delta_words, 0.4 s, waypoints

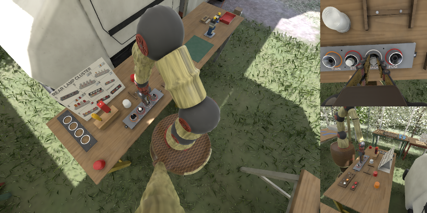R -108 830 400, 0 100 0, 64 0 77, 23. Base. Camera 895, 0 92 39, 100 0 0

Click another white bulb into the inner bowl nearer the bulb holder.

R right 1 down 14 near 2 close 23 B500500500
